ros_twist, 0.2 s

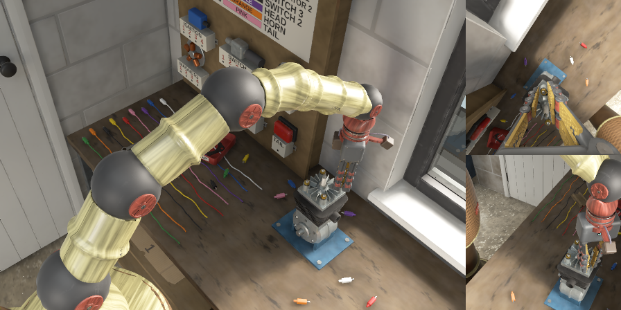R 621 -414 258, 1 0 -100, -99 -16 -1, 20. Base. Camera -320 -410 1306, 65 21 -73, 32 -95 2

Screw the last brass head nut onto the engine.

twist: {linear: {x: 0.001, y: 0.000, z: -0.002}, angular: {x: 0.01, y: -0.03, z: 0.16}}
gripper: {position: 0.000}
cmd_vel: {linear: {x: 0.000, y: 0.000}, angular: {z: 0.00}}
